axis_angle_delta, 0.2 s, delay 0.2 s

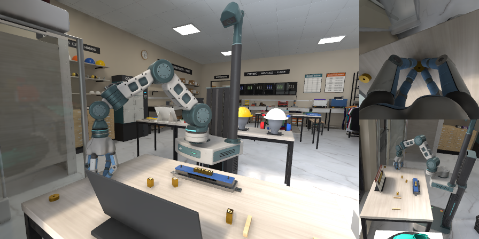R 601 19 18, 0 0 -100, -72 70 0, 22, tips 0 -21 157, 21 0 157, 0 21 157, -20 0 157. Base. Camera 765 706 324, -62 -77 -12, -78 63 1

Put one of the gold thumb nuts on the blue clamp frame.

position: -0.1 0.0 2.2; rotation: 0.00 0.08 1.00 0.7; gripper: 0.7; thumb: 0.0 0.5 -0.2; index: -0.9 0.0 -0.4; middle: 0.0 -0.9 -0.4; ring: 0.9 0.0 -0.4
base: 0.0 0.0 0.0
